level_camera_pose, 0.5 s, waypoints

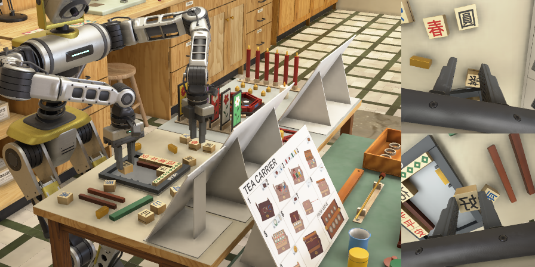R -219 793 1591, 0 100 0, -72 0 -69, 31. L -10 805 1803, 0 100 0, 62 0 -79, 35. Base. Camera 879, 0 40 92, 100 0 0
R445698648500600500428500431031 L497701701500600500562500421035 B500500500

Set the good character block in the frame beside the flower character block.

R463703669500600500449500414023 L507706713500600500589500454035
